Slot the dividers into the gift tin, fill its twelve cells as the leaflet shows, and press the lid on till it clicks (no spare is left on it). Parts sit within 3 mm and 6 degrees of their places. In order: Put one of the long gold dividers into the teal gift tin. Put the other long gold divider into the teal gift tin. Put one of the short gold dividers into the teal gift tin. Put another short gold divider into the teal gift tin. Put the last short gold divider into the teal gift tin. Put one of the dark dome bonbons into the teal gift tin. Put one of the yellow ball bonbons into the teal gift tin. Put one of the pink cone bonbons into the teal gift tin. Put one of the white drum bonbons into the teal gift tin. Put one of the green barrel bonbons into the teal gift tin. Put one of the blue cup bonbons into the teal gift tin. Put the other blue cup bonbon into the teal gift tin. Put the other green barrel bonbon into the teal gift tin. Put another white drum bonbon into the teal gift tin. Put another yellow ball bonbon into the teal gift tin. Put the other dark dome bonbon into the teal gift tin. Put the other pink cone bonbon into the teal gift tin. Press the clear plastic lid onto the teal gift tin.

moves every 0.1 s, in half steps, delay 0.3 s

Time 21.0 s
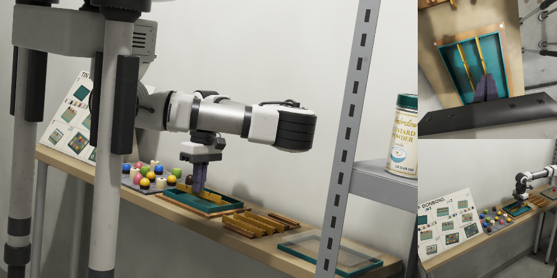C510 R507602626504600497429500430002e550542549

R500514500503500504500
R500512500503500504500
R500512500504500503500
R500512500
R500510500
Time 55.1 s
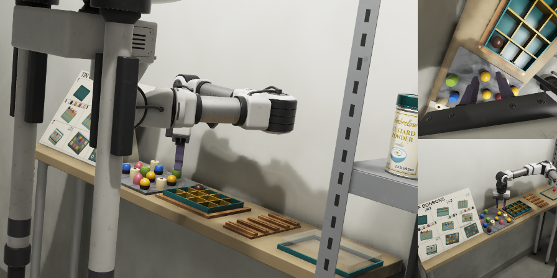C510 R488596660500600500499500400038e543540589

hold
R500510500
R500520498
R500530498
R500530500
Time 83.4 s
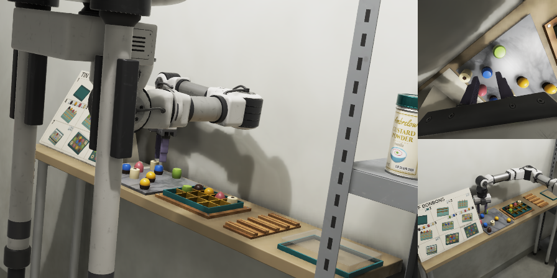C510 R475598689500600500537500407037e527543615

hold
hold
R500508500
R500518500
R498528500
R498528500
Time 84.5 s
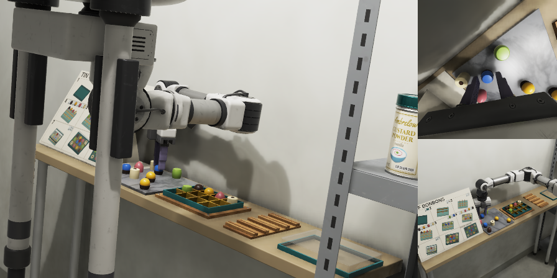C510 R475604689500600500538500408037e527546615

R500500500500500500485
hold
hold
hold
hold
hold
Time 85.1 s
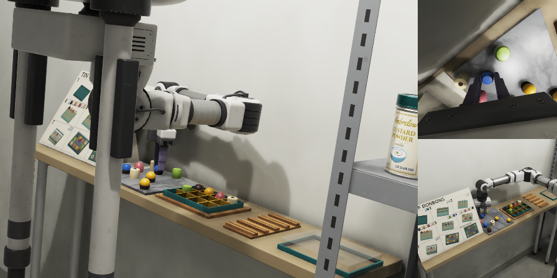C510 R475604689500600500538500408026e527547615

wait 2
R500486500
R502468498500502500500
R508442489500504500500
R516430472500508500500
R534446444500512500500
R547474418500516500500e554496427
R557494403500518500500
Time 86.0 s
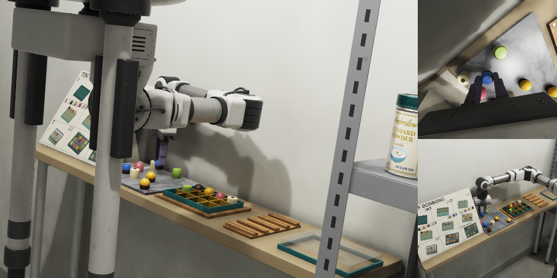C510 R476597687500600500537500407026e529542613

R558498399498520500500
R558502399498520500500
R556500399498520500500
R556502399498520500500
R556500399498520500500
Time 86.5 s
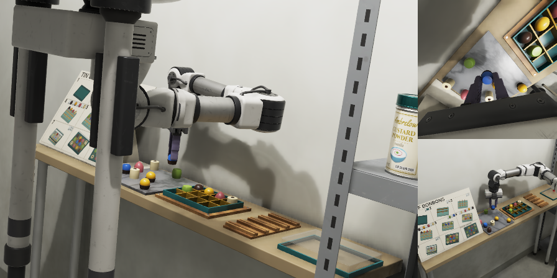C510 R488591666500600501522501403026e543541591

R555502403498518502500e524512380
R553504408500518502500e513518387
R540522431500514500500
R526536457498510500500
R511538481498506500500
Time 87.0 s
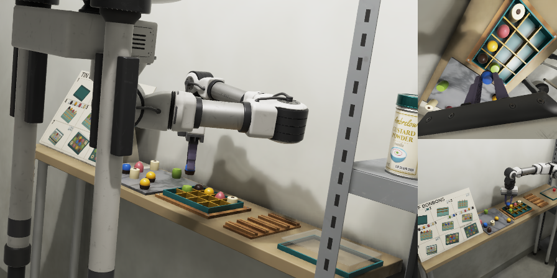C510 R502591641500600500506500400026e550543562

R505528493
R500514498
R500506500
hold
hold
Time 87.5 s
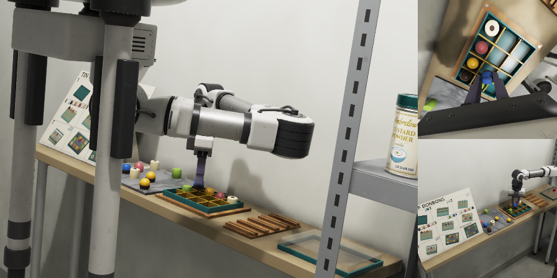C510 R507598633500600500499500400026e550547554

hold
R500508500
R500518500
R500524500
R500524500
R500520500
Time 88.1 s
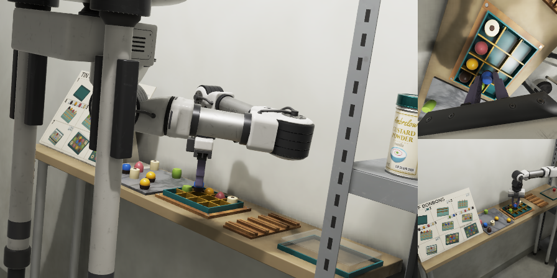C510 R507600633500600500499500400026e550548554

R500514500500500500510
R500506500500500500506
hold
hold
hold
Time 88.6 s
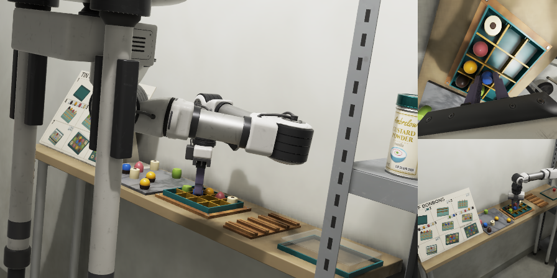C510 R507605633500600500499500400026e549550554

hold
hold
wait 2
R500486500
R498470502500502500500
R482454516500510500500
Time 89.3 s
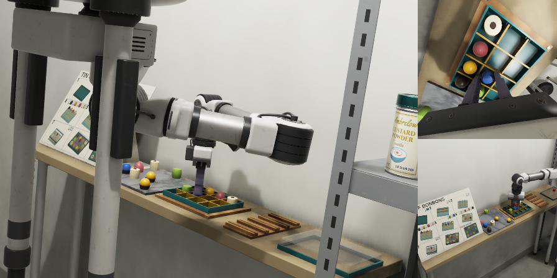C510 R507605633500600500499500400032e549550554

R461448533502520500505
R436464554502530500500
R421484566504534499500e488490607
R411498575504534499500e478498622
R409502577504534499500
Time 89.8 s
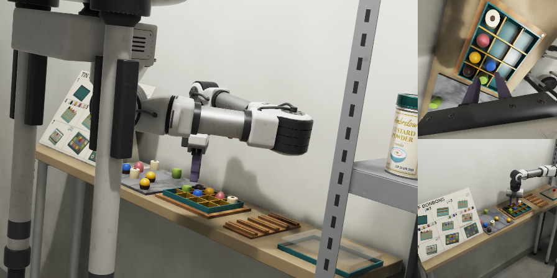C510 R500595639500600501487501401032e549544563

R409502575502536500500
R409500575504536501500
R411500575504536499500
R411500575504534499500
R413500575504534499500
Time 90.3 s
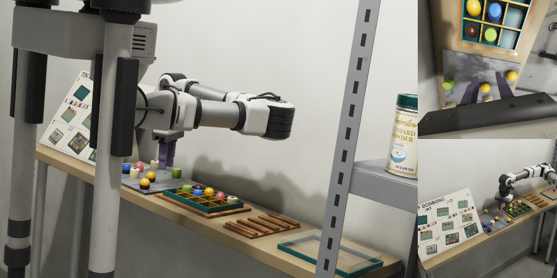C510 R477595658502600503458503409037e541543594

R416500571504532499500e431500590
R427502561502528498500
R443506547502522498500
R466510530502514500500
R482514516502508500500
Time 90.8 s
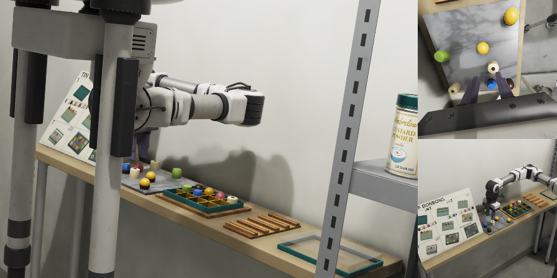C510 R456595676504600504434506425037e525542618

R495512505
hold
hold
hold
R498510500
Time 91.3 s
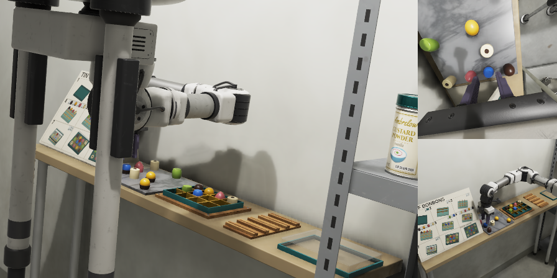C510 R451597680505600505429507430037e520542622

R498520500
R498530500
R500530500
R500524500
R500516498
R500508500
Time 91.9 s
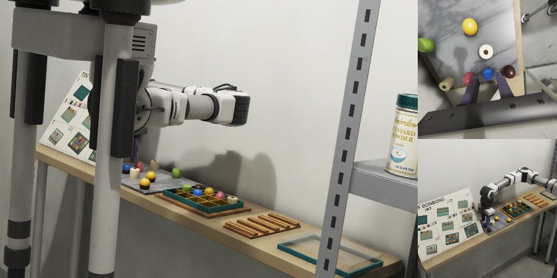C510 R451602680505600505429507430037e520545622

hold
hold
R500500500500500500485
hold
hold
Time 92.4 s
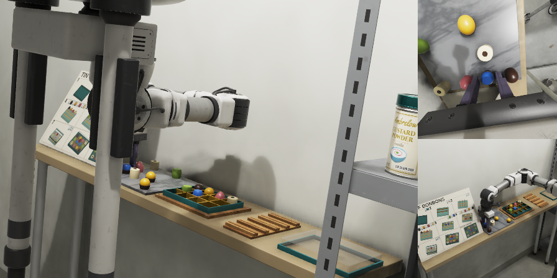C510 R451604680505600505429507430037e520546622

hold
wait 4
R500486500
R502470498500498500500
R509446493500496500500
R521432483500490500500
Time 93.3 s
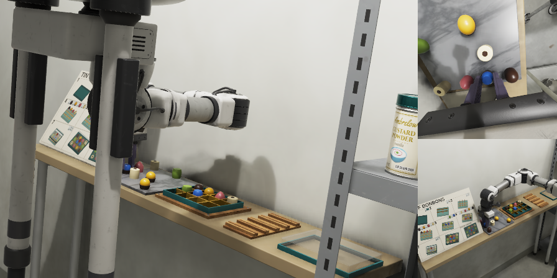C510 R451604680505600505429507430026e520545622

R545444464500482502500
R568470443498476502500e561500434
R582492430496472501500e572510415
R585498427496472501500e569510406
R585502427496472501500e564508402
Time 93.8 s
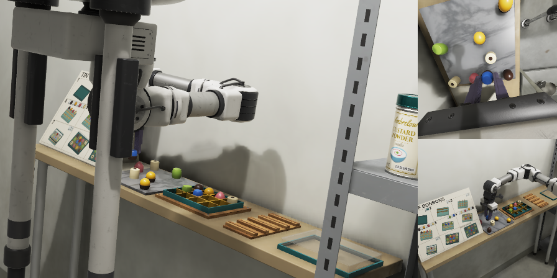C510 R459592673504600505437506422026e528540614

R585502427496470501500e559510395
R584500429496470501500e548506396
R585500427498472500500e543506389
R585500427498472500500e536508386
R585500427496470499500e528512385
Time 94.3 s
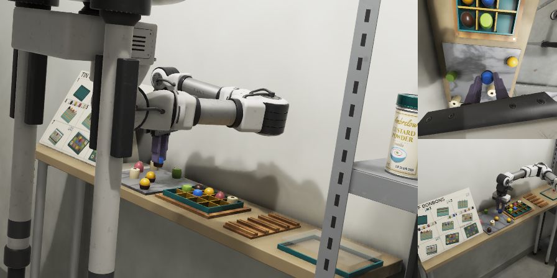C510 R480591655501600504459504409026e543542589

R586498429496470501500e517510387
R584500431496472499500e511506388
R582506430496472499500e505514390
R575504435496474499500e497510401
R557520451498478500500e494516423
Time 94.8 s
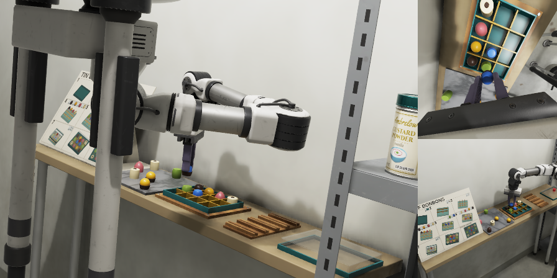C510 R502592637500600502483502401026e550545560

R534534470498484500500
R516538486
R506524497
R500512500
hold
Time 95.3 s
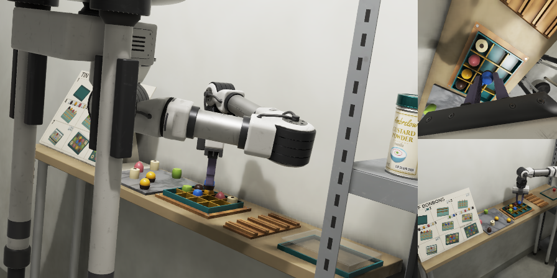C510 R514597626500600500499500400026e549549543

R500502500
hold
R500500500
R500504500
R500512500
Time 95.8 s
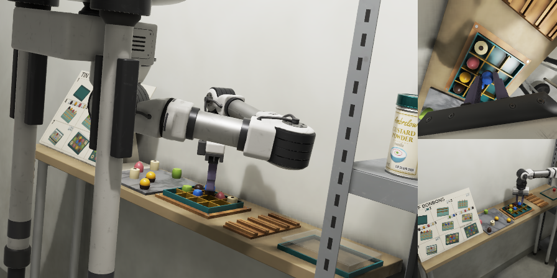C510 R514599626500600500499500400026e548550543

R500522500
R500526500
R500524500
R500516500
R502508500500498500510
R502504500500498500506
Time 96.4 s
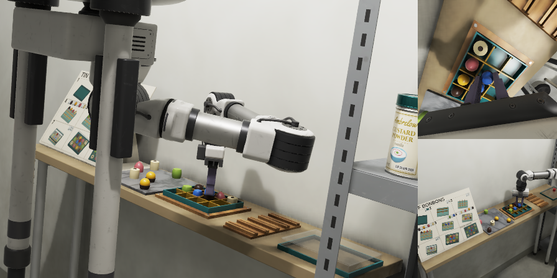C510 R514603626500600500499500400026e548552542

hold
R498500500
hold
hold
hold
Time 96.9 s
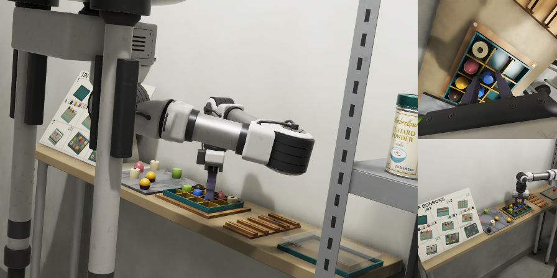C510 R514605626500600500500500400035e548552542

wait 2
R500484500
R499468504
R491452525500488498500
R479450550501474496507
R467464580501464496500
R458486601501460496500e500490621
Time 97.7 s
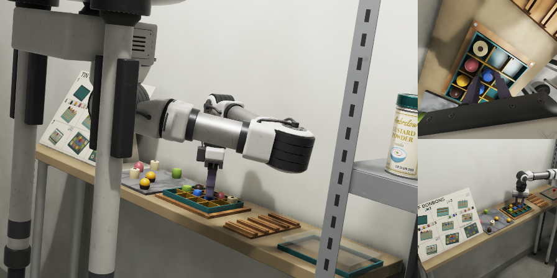C510 R514601626500600500500500400032e549549545

R453498611501460496500
R453502613503458496500
R455500613503458494500
R455500613503458496500
R453500611503460496500
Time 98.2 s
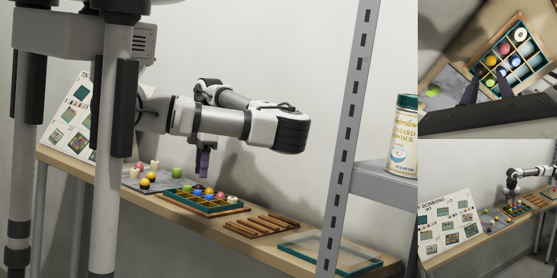C510 R505595649503600501531500405039e548545574

R455502607504462497500
R461504594504466497500e459502581
R470508575504472497500
R482514546502482498500
R493516523
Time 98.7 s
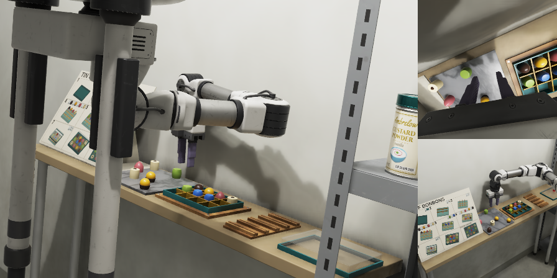C510 R493595676506600504562500422039e538543600

R499512508502498500500
hold
hold
R500500500500500500500
hold
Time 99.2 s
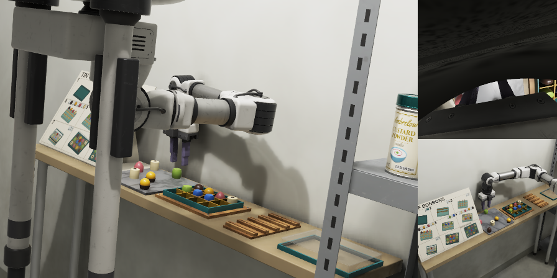C510 R490598685506600506570500429039e535544605

R500504500
R500512500
R500520500
R500526500
R500524500
R500518500
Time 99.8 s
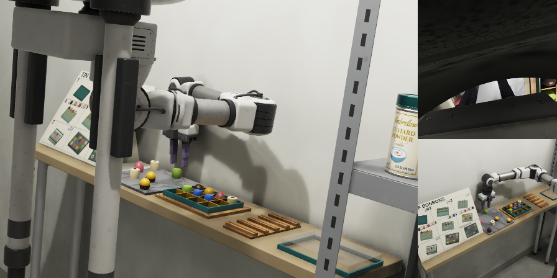C510 R490600685506600506570500429039e535545605

R500510500
hold
hold
R500498500500500500485
hold
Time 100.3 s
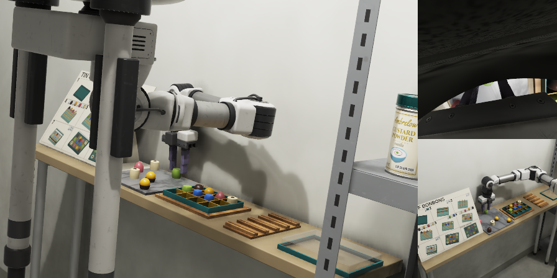C510 R490604685506600506570500429039e535547605

hold
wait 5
R500488500
R500470498
R506444489500504500500
R514430474500510500500
